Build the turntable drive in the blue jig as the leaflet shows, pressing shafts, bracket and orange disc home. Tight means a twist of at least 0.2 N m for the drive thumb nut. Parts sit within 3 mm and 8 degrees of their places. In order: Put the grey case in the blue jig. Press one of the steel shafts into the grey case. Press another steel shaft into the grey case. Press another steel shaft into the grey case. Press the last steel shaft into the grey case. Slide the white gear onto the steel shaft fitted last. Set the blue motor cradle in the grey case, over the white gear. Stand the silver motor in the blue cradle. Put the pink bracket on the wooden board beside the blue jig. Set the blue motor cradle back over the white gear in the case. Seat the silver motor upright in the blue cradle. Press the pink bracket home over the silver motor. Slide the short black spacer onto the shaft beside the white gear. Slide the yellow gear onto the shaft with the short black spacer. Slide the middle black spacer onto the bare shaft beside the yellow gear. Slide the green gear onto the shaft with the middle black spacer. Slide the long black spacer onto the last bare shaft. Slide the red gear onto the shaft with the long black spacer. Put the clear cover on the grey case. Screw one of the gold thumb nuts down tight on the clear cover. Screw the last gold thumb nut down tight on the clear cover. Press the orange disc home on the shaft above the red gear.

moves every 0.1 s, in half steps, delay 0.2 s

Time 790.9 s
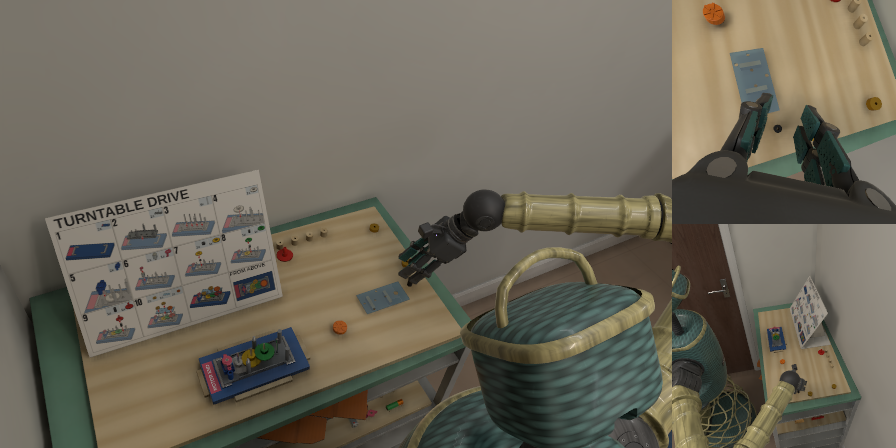C546 R569743458450587505509500600041e713675428

R500502500500500500485
R498514499
R498532499500500500484
R500536500
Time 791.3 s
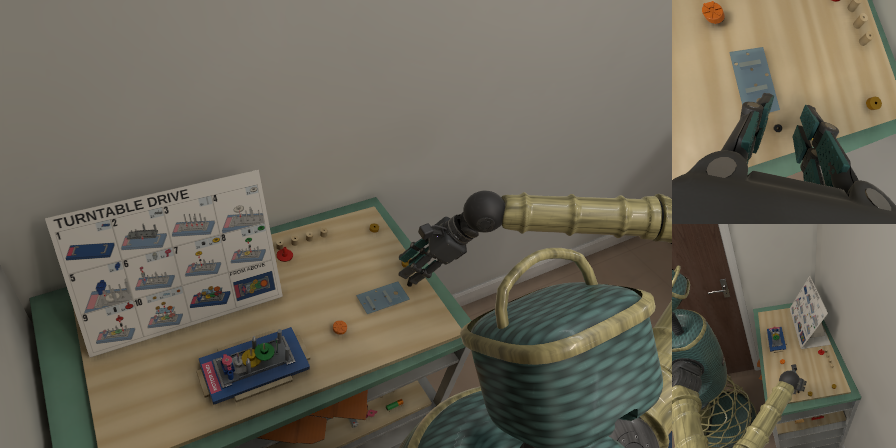C546 R569744458450587505509500600025e713675428

R500526500
hold
R498504499
R500500500500500500487
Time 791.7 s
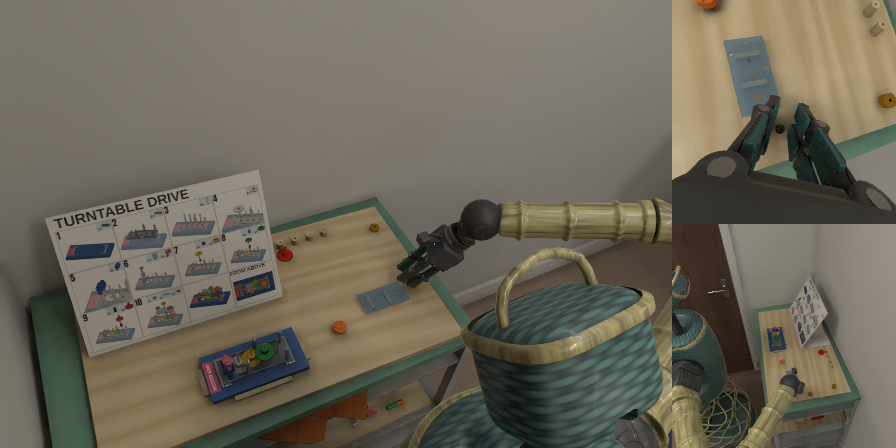C546 R569750458450586505509500600023e713676429

R500500500
hold
hold
R498500499500500500497
hold
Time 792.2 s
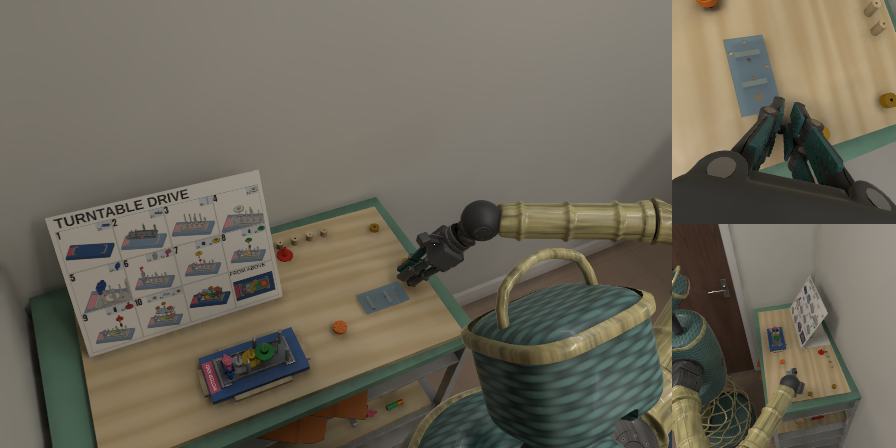C546 R569750458450586505509500600012e713676429

hold
R497476496
R490452493499504497500
R468446476499510497500e471464512
